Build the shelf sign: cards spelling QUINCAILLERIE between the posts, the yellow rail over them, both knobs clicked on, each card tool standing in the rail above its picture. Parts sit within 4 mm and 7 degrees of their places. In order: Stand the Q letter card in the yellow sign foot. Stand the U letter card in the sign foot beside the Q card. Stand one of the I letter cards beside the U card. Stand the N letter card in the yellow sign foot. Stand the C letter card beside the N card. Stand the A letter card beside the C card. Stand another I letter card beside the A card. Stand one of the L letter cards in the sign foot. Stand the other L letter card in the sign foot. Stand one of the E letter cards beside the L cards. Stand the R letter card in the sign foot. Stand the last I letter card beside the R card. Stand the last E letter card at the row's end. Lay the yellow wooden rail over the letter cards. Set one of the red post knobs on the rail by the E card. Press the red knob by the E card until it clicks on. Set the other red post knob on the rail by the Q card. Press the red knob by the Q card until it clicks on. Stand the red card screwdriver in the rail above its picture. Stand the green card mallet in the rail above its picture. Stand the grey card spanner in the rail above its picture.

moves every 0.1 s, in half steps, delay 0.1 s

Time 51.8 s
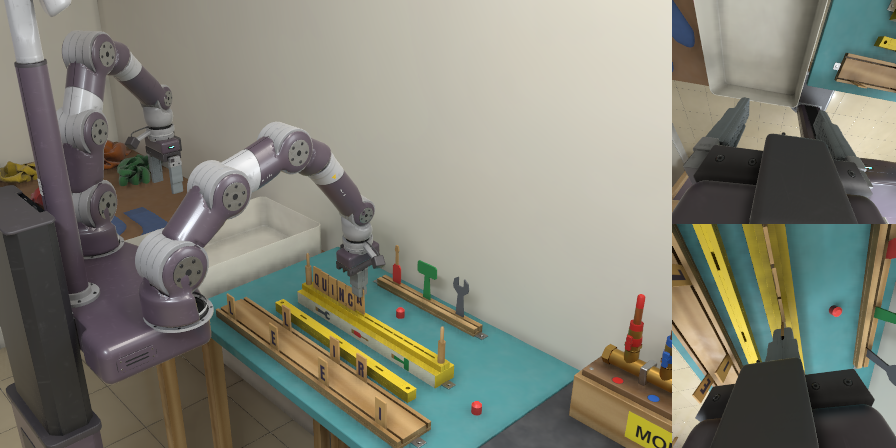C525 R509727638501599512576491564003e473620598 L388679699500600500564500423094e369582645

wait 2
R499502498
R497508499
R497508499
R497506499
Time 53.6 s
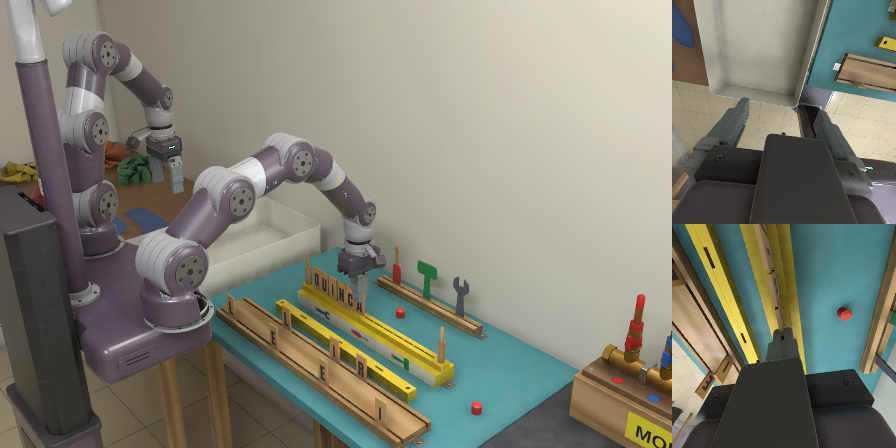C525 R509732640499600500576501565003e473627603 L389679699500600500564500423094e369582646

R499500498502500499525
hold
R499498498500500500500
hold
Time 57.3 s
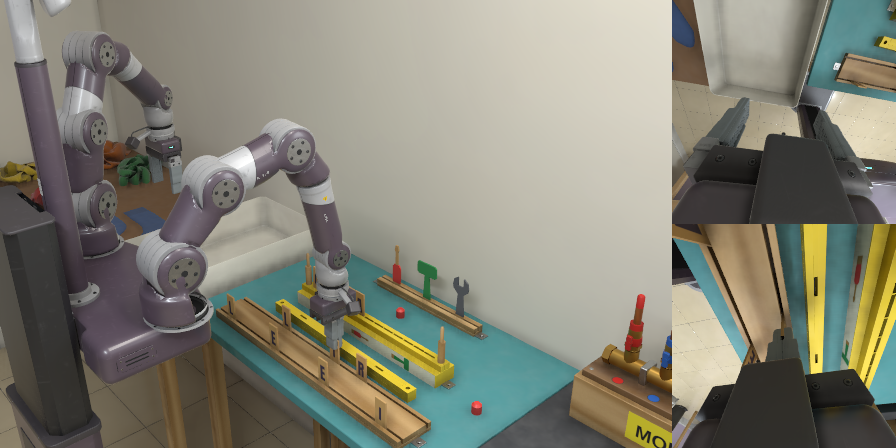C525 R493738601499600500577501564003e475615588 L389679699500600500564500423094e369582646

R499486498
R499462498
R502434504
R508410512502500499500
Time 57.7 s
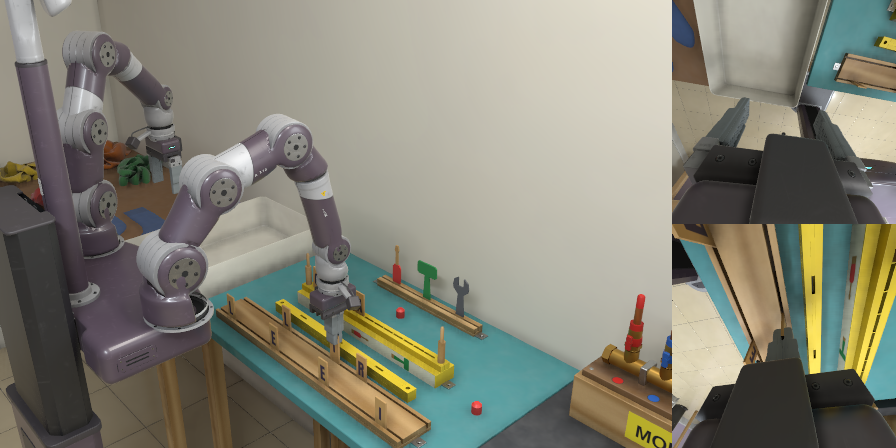C525 R494734601500600500577500564003e473613587 L389679699500600500564500423094e369582646

R520412530504500500500
R539436557508500499500
R555468579511498500500
R564492590511498500500
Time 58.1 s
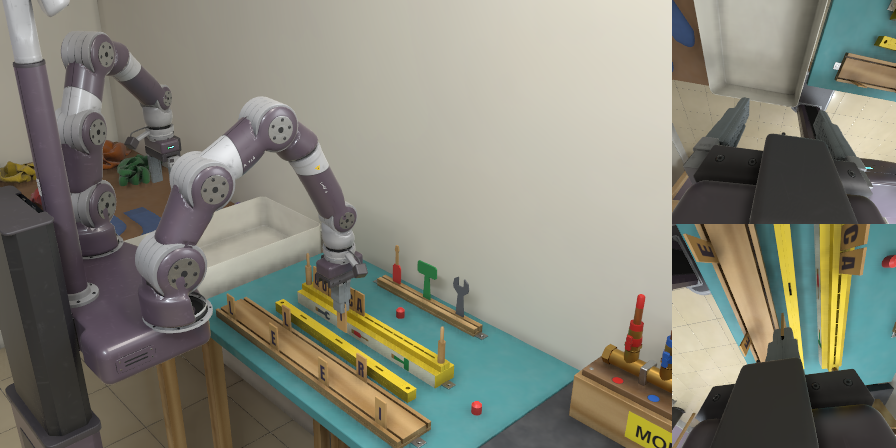C525 R499718610501600504577497564003e467604584 L388679699500600500564500423094e369582646

R565510592512500497500
R559522588512500497500
R543530566510500498500
R522534540
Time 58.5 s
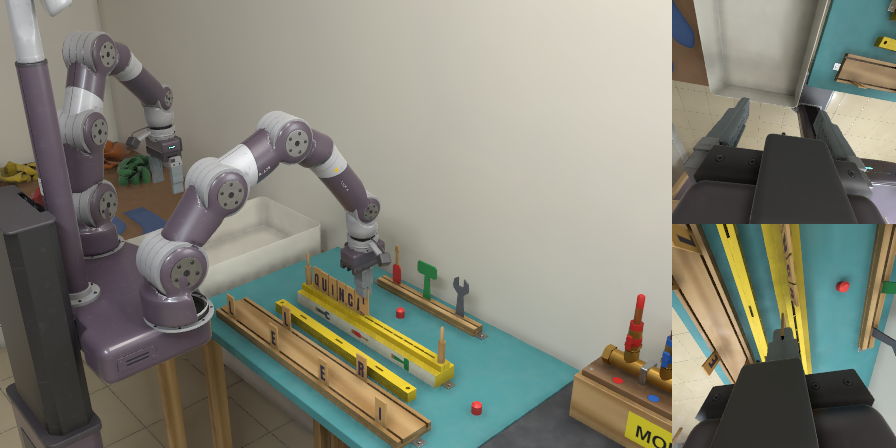C525 R512721628501599510576493564003e473613591 L389679699500600500564500423094e369582646

R507530515
R499520503
R499510498502500499500
hold
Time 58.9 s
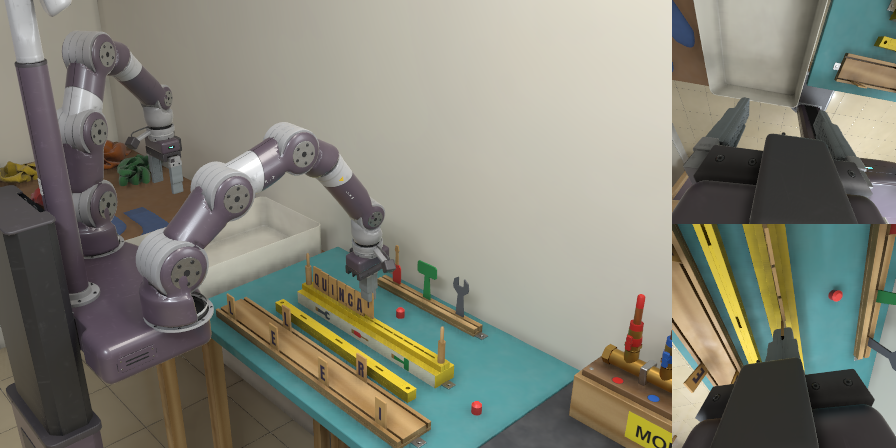C525 R514727632501599512576491564003e476619595 L389679699500600500564500423094e369582645

R499500498
hold
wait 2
R499504498
R499508498
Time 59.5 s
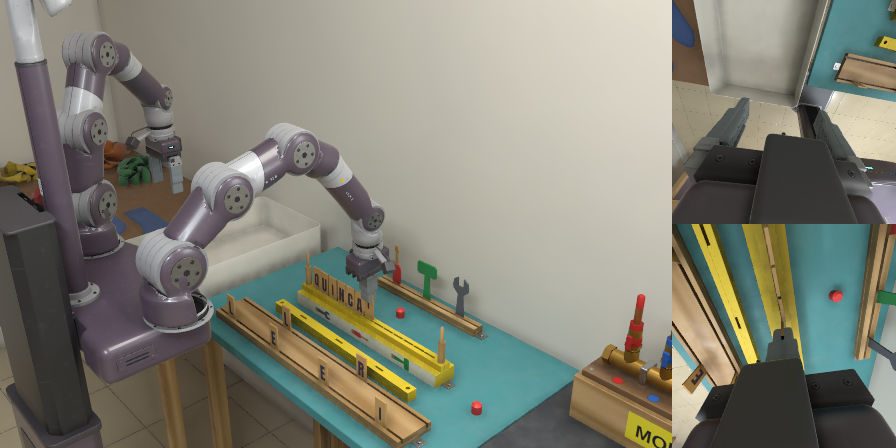C525 R514727632501599512576491564003e476620595 L389679699500600500564500423094e369582645

R499508498
R497504499
R493504494
R489504490
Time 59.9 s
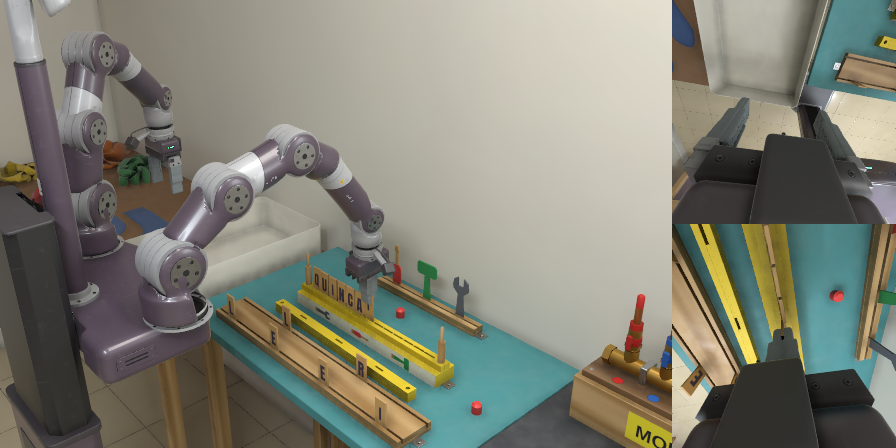C525 R514728632502599512576490564003e476620595 L388679699500600500564500423094e369582646

R495504489
R506504493
R506506495496500502500
R504508498494500501500
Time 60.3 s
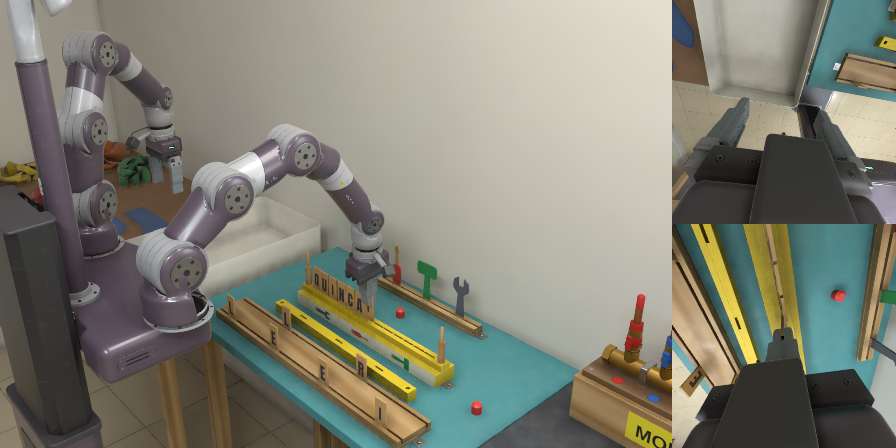C525 R514729631501599513576491564003e476620594 L388679699500600500564500423094e369582645

R501514506483500501500
R500520511477500502500
R500516509483502501500
R499504503
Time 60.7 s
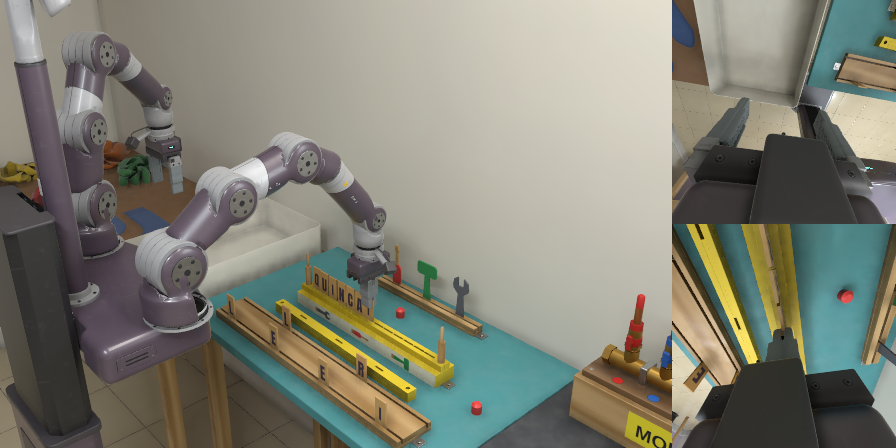C525 R514732633499600501576500565003e477626599 L389679699500600500564500423094e369582646

hold
hold
R499498498500500500525
hold
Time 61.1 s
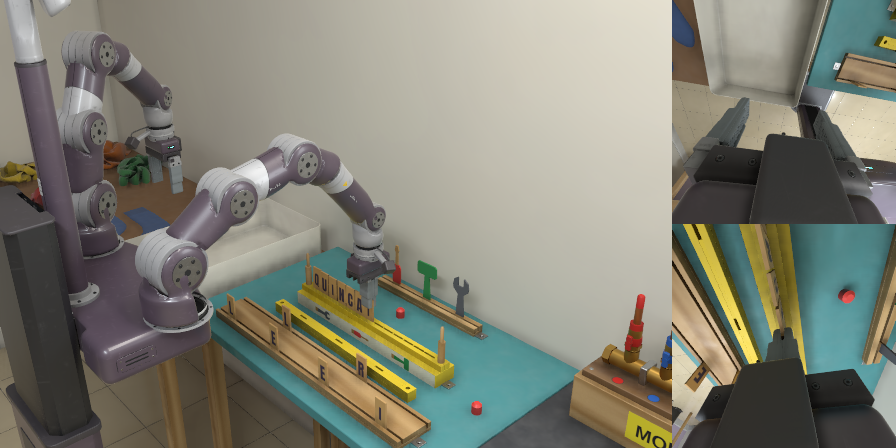C525 R514732633500600500577500564003e477627600 L388679699500600500564500423094e369582645

hold
hold
R499494498
R499476498
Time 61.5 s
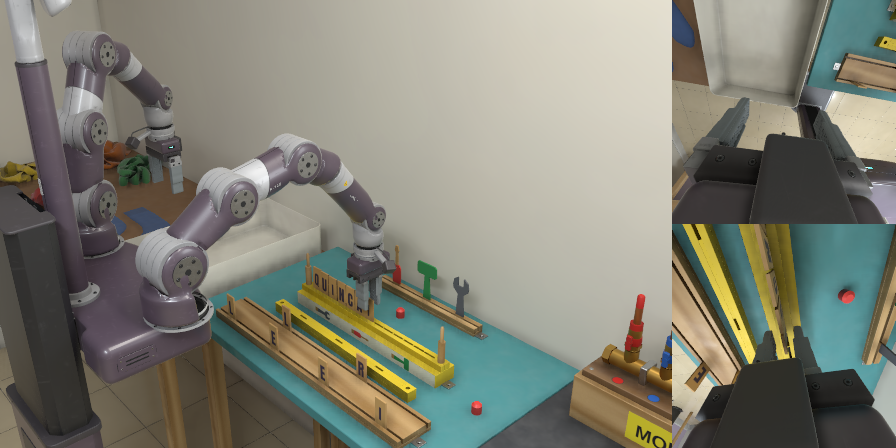C525 R514732633500600500577500564028e477627600 L389679699500600500564500423094e369582645

R493458499
R469458505
R439470512498500501500
R411488517
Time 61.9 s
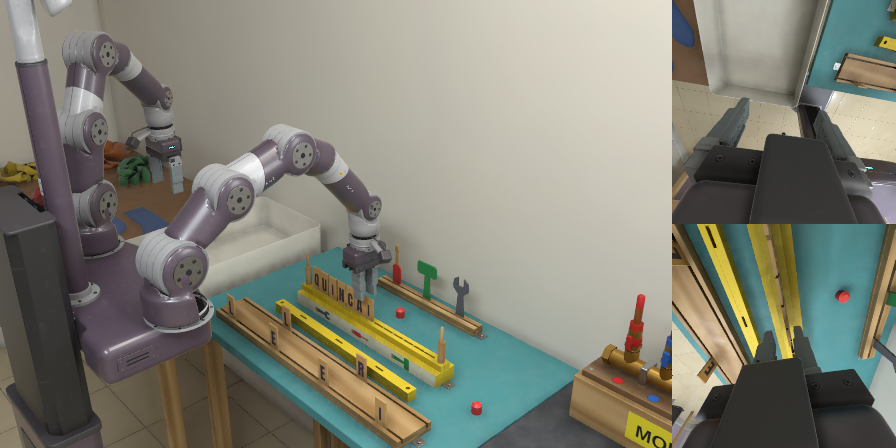C525 R510725634500600500577500564028e474622599 L389679699500600500564500423094e369582645

R393502521497500503500
R385510523
R385510523498500505500
R384510521
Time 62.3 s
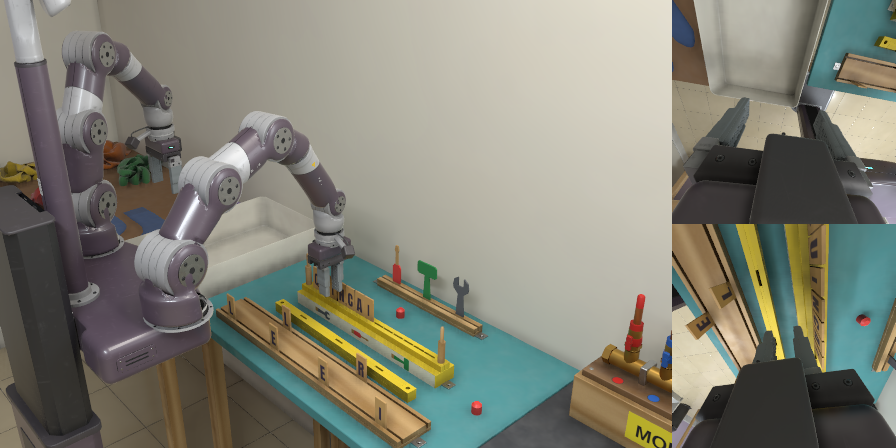C525 R489726639499600498577502564028e464616603 L388679699500600500564500423094e369582645

R386510520498500505500
R384510521
R383510523498500505500
R385510523
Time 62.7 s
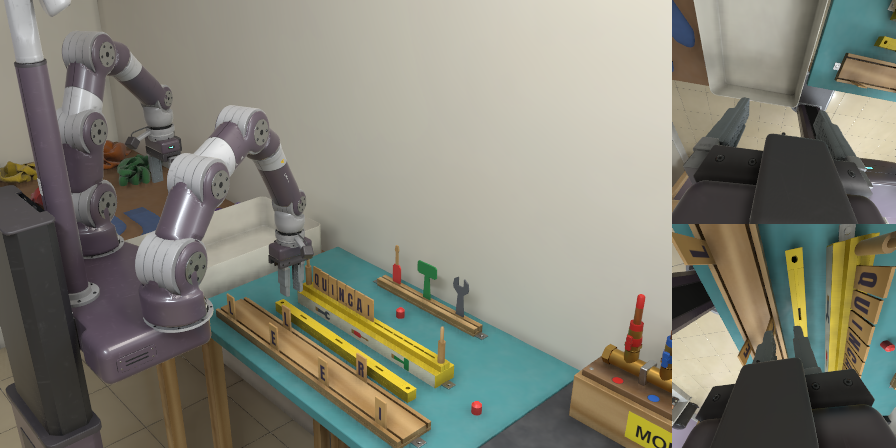C525 R465728643497600496577505564028e452614609 L388679699500600500564500423094e369582646

R385510523498500505500
R387510522
R394508519500498504500
R419506514500500504500
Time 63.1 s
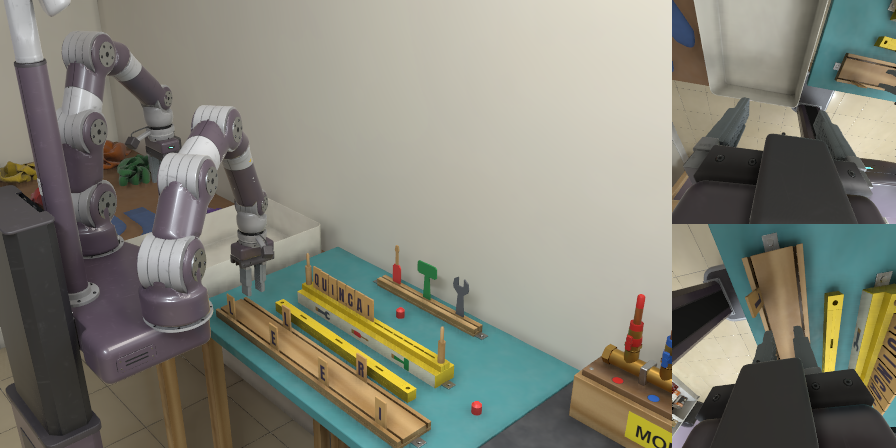C525 R442730648495600495576507564028e438614614 L388679699500600500564500423094e369582646

R445504509500500504500
R469502505
R484500503
hold
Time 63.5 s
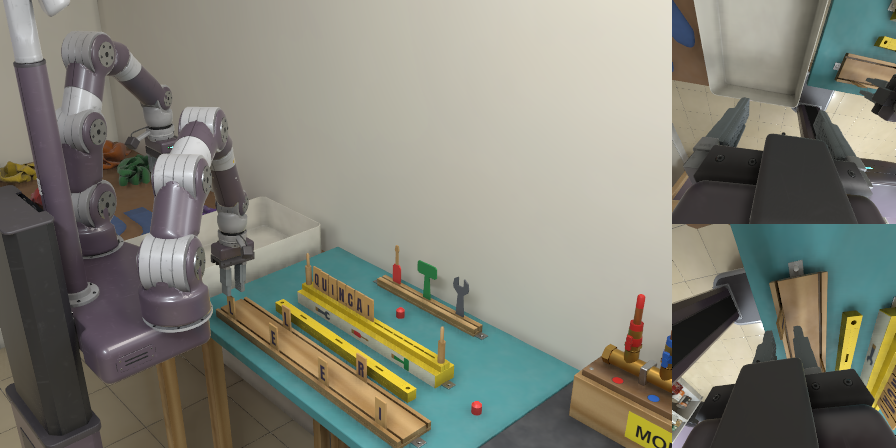C525 R432731650493600494576509564028e431616616 L388679699500600500564500423094e369582646

hold
hold
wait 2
R498514496
R496530495
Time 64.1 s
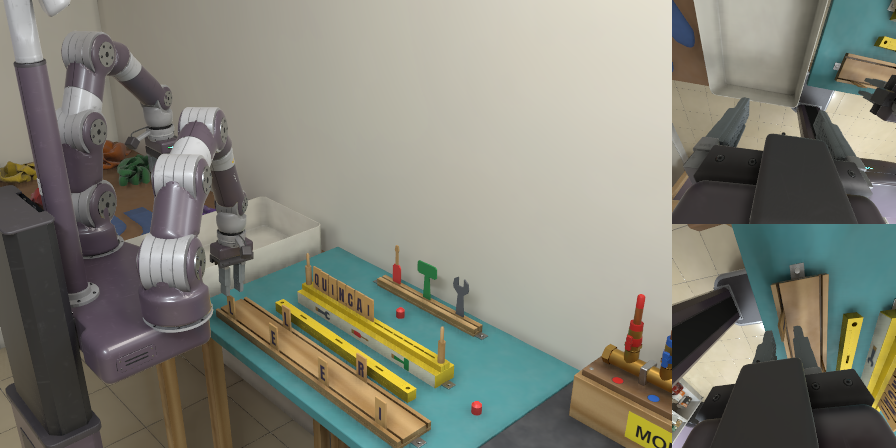C525 R431731651493600495576509564028e431616616 L388679699500600500564500423094e369582646

R496532495
R498524496
R499514498
R499508498
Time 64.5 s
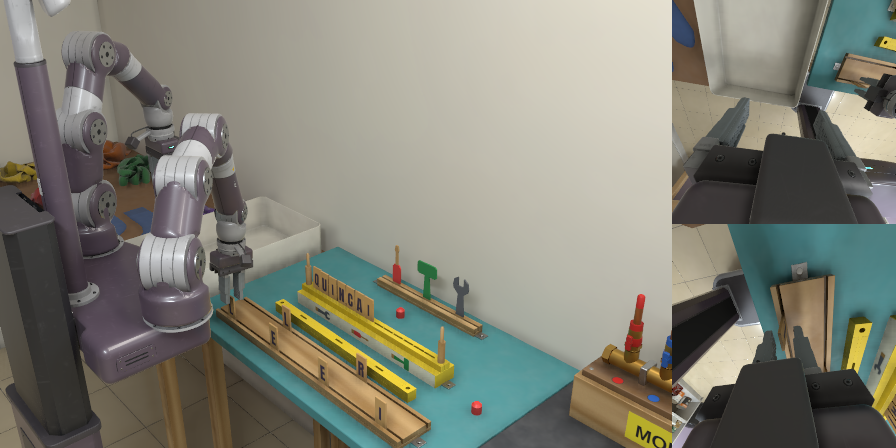C525 R431737650493600494576509564028e431620619 L388679699500600500564500423094e369582646

R498504496
hold
hold
R501498497500500500472
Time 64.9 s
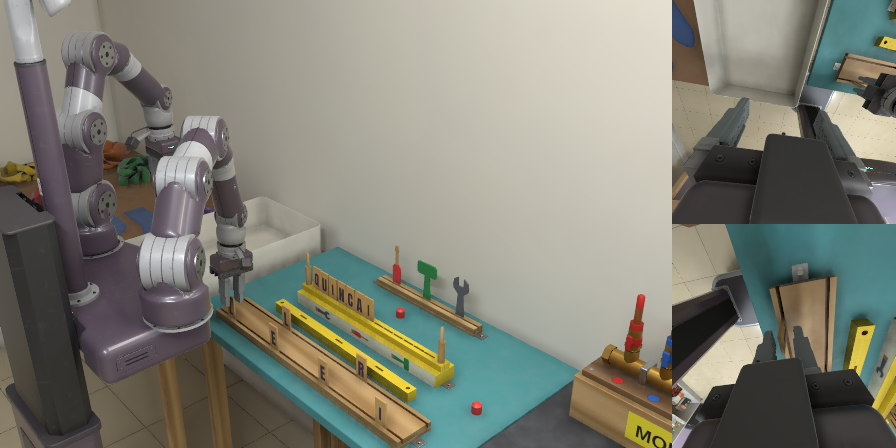C525 R430739650493600495576509564028e431621619 L388679699500600500564500423094e369582646

hold
hold
hold
R498494496
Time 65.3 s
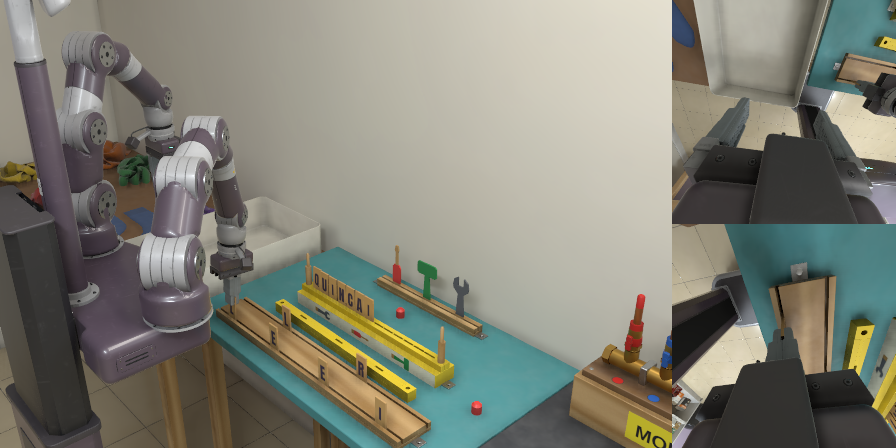C525 R431739650493600495576509564003e431621619 L388679699500600500564500423094e369582646

R499476498
R502452499
R511424500
R524408494
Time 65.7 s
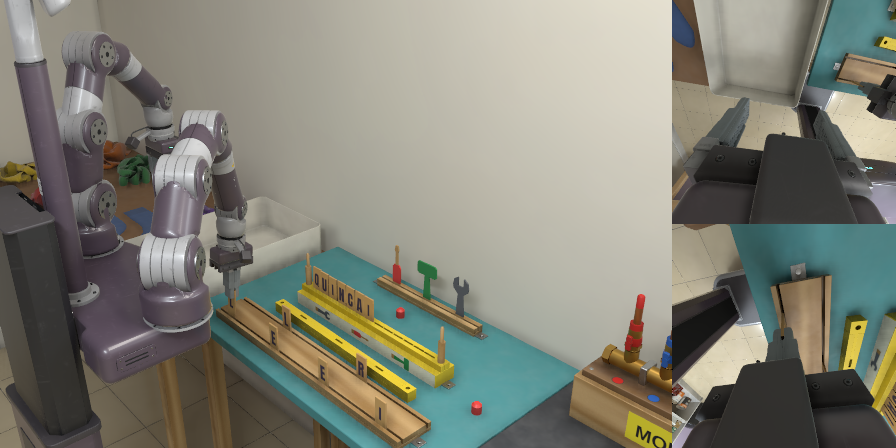C525 R431732651493600495576509564003e431618617 L388679699500600500564500423094e369582646

R549418483502500499500
R573440472
R591468464501500497500
R600488460503500497500
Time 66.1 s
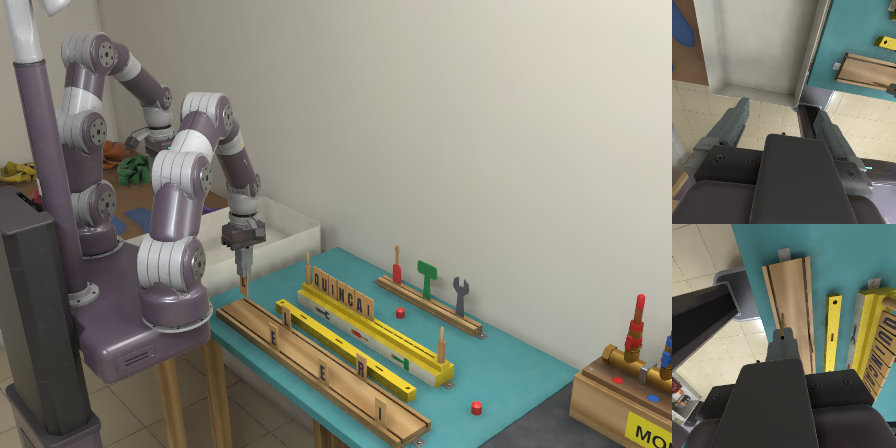C525 R442717647493600496576508564003e435606608 L388679699500600500564500423094e369582646

R603500456505500496500
R602500454505500496500
R602500454505500496500
R602502453
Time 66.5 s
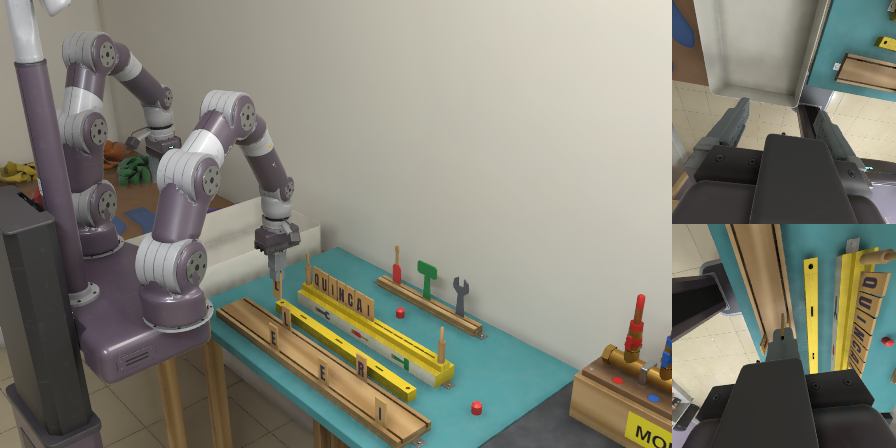C525 R463717639495600500576504565003e446604602 L388679699500600500564500423094e369582646

R602504454503500497500
R604502454505500496500
R602502454
R602502454502500495500
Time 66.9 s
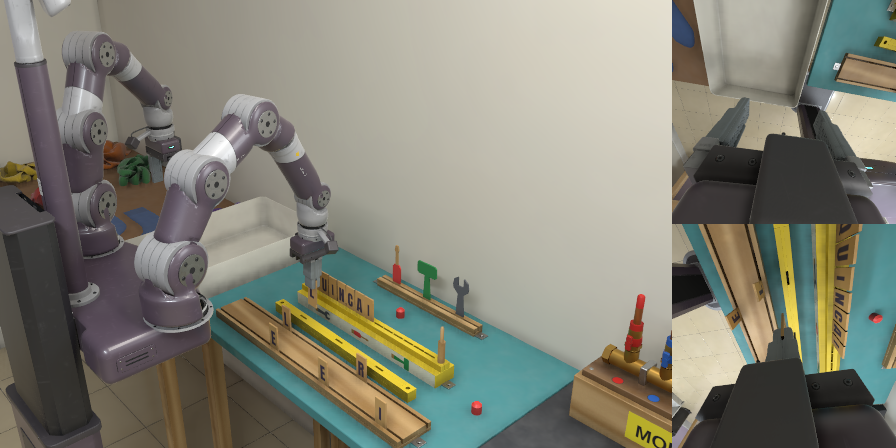C525 R484717630496600503576501565003e457605596 L389679699500600500564500423094e369582646

R603502456504500494500
R602502459505502496500
R600504469505502496500
R594508485506500495500
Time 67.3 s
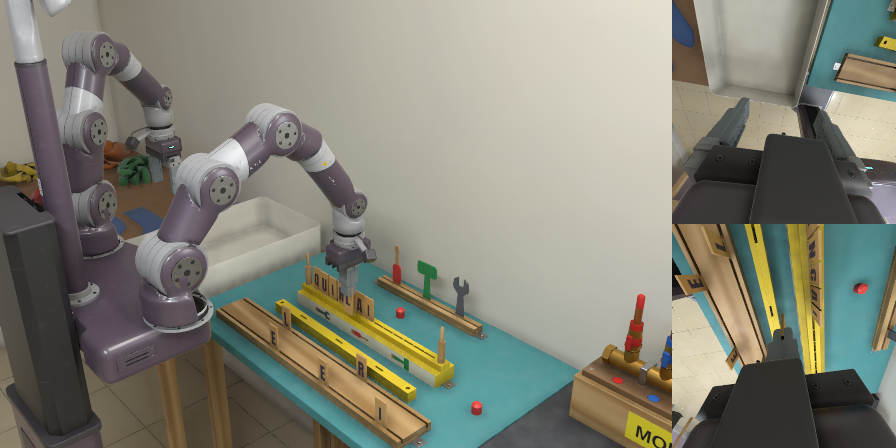C525 R505718622497600505576498564003e468608590 L389679699500600500564500423094e369582646

R576518508508500494500
R554530524510500493500
R528536523
R510534513505500496500
